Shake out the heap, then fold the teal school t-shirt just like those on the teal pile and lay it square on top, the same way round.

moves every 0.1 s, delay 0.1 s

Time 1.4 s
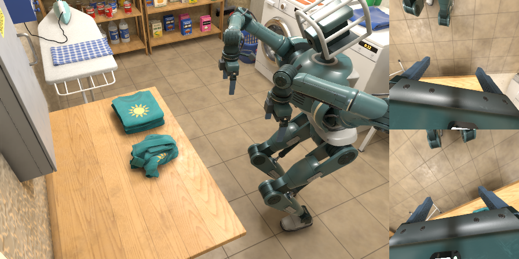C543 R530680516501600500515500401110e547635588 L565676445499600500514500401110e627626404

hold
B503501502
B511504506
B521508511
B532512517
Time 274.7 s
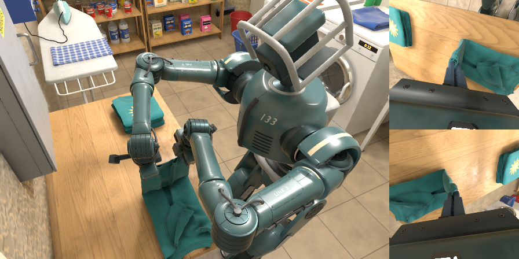C543 R457687406493591541463460584004e458622458 L483685419474591533538541417003e515634327

R493500516 L492500515 B499518499
R492500516 L492500515 B499517499
R492500516 L492500516 B500517500
R492500515 L492500516 B500517500
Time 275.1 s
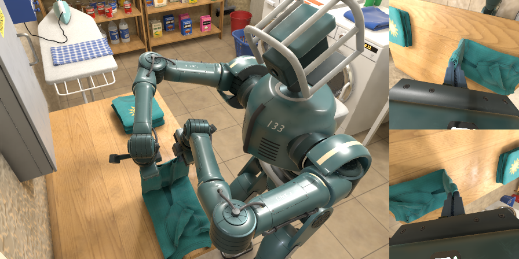C543 R457687407493591541463460584004e460622458 L483685419474591533537541417003e514634327

R493500515e500496513 L493500515 B500517500
R493500515 L493500515500500501500 B499517500
R493499515 L493499515 B499517500
R493500514 L493499514 B500516500
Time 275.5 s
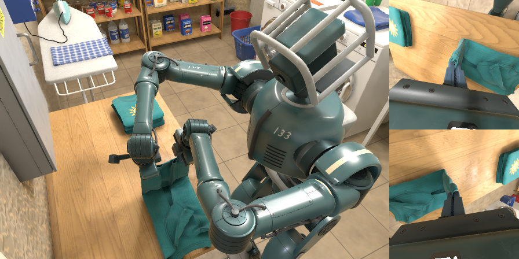C543 R457687406493591541463460584004e464621458 L483685419474591533537541417003e515634327

R493500514 L493500514 B500515500
R493500514 L493501514 B500515500
R494500514 L493500513 B499515499
R494500513 L494499512 B499514499
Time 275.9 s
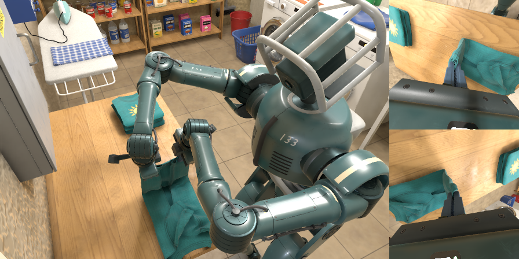C543 R457687406494591541463460584004e467621458 L483685419474591533537541417003e515635327

R494500512 L494500512 B499513500
R494500512 L494500512 B500513500
R494500511 L494500511 B500513500
R495500510 L495500510 B500512500
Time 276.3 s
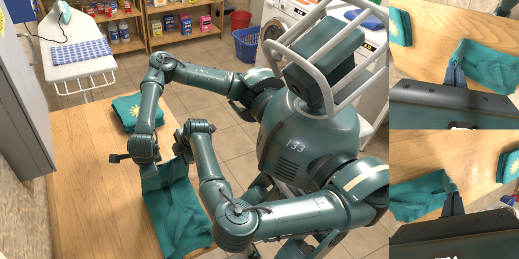C543 R457687407494591541463460584004e470622457 L483685419474591533537541417003e516635327

R495500510 L495500510 B500511500
R495499510 L495500510 B500510500
R496500508 L496500509 B500510500
R497500507 L497500507 B499509500
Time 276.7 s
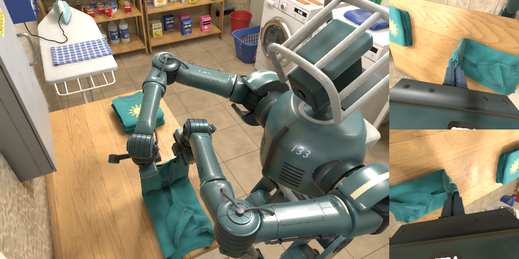C543 R457687407494591541463460584004e471622457 L482685419474591533537541417003e517635328

R497500507 L497500507 B499508500
R496500507 L497500507 B500507500
R497500507 L497500506 B500506500
R497500505 L497500505 B500505500
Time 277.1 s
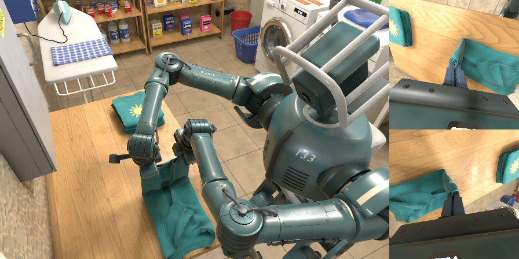C543 R457687406494591541463460584004e473622457 L483685419474591533537541417003e518635328

R498500504 L498500504 B500505500
R499500503 L498499504 B500504500
R499500503 L498500502 B500503500
L499500502 B500502500
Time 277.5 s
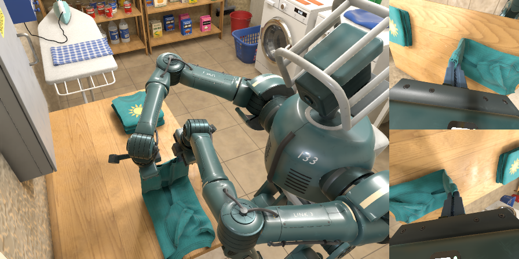C543 R457687406494591541463460584004e475622457 L483685419474591533537541417003e519635328

hold
R500500500
hold
hold
hold
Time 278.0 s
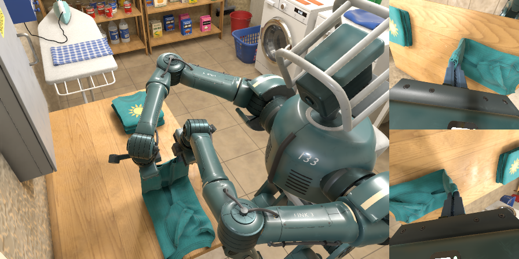C543 R457687407494591541463460584004e475622457 L483685419474591533537541417003e519635328

hold
R503503493501500501500 L503503493502500501500
R506505486503500501500 L507506486503500501500
R507507481504500502500 L508507483504500501500
R507507482504500502500e498495475 L508507483504500501500
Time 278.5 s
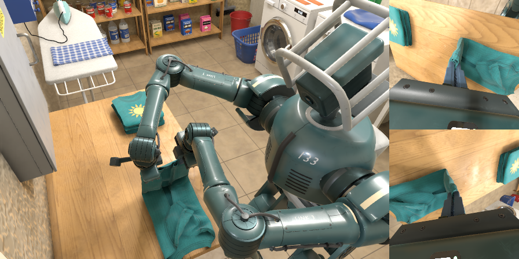C543 R458688404493590543463458583004e474623453 L484686416473590535537543418003e519636324

R507508484504500501500e499493474 L508508484503500501500
R507507483503500501500e500494474 L508508484503500501500
R507508483503500502500e499501476 L507508484503500502500
R507508484504500502500e499505477 L507509484503500501500
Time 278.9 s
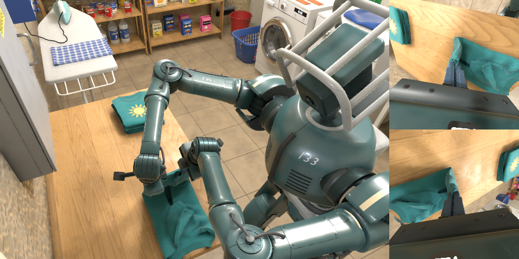C543 R461691396491588547464453580004e473621442 L487689409471587539536548420003e521639314

R507509484504500502500e500505476 L507509485504500501500
R507509484503499502500 L507510485504500501500
R506509484503499502500 L507509484504500501500
R506510484503500501500 L507510484503500502500
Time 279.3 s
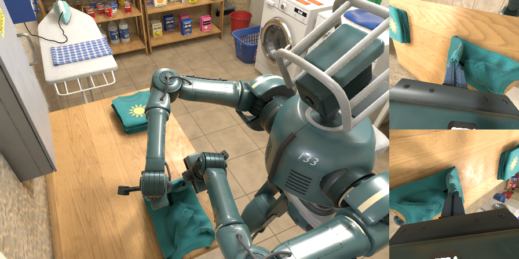C543 R464695390488585552465448578004e473623432 L490693402469585544535553422003e525643305

R507511484504500501500 L507511485503500502500
R507511485504500502500 L507511485504500501500
R507511485504500502500 L507511485504500501500
R506512485503500501500 L507511485503500502500
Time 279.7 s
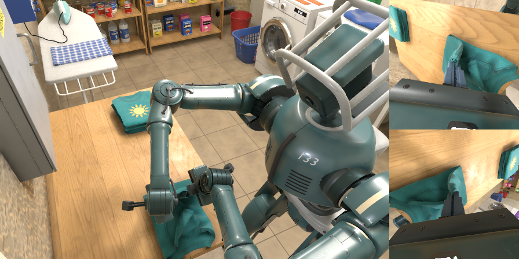C543 R468700382486581557466442574004e475627419 L493698395467581548534558426003e531648294

R506512485503500501500 L507512485503500502500
R506512486503500502500 L507512486504500501500
R506511486504500502500 L506512487504500501500
R506511487504500502500 L506511488504500502500
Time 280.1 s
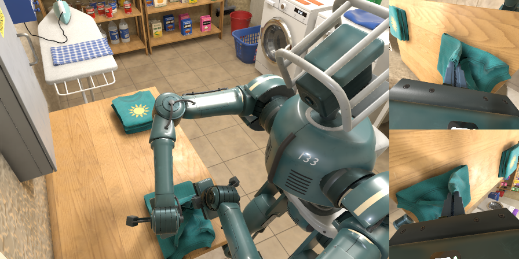C543 R470705376484578561468438571004e478632410 L496703388465578552532562429003e537653287

R505511488503500501500 L506511488
R505511489502500501500 L506511488502500501500
R505511489502500501500 L505510489502500501500
R505511490502500501500 L505510490503500501500
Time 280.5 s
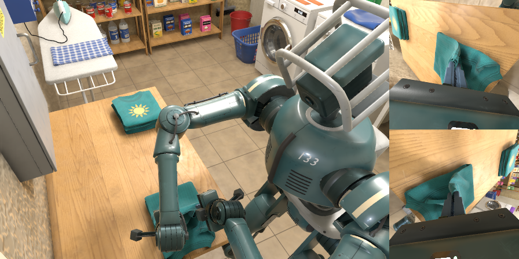C543 R472710371483575564469434569004e481637403 L498708383464575555531565431003e543657281

R504510490502500501500 L504510491503500501500
R504510490502500501500 L504510491502500501500
R504510491502500501500 L504510491502500501500
R504510492502500501500 L504510491502500501500
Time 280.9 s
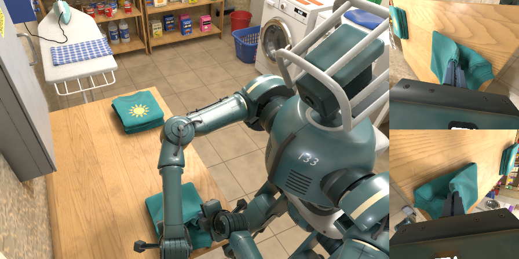C543 R474714366482573566470432567004e484641397 L500712379463573557530568433003e548660278

R503510492502500501500 L504510492502500501500
R503509493502500501500 L504509493502500501500
R502506496502500501500 L503506496
L501502498501500500500
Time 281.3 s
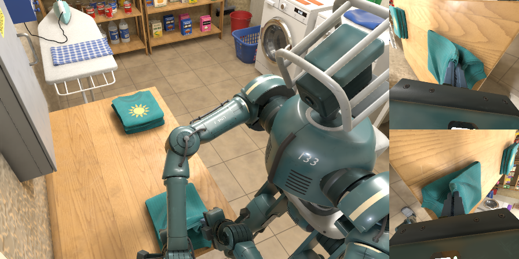C543 R476718364482571568471430565004e487644393 L501716376462571559529570435003e552662276

hold
R500500500
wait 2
L499500501
hold
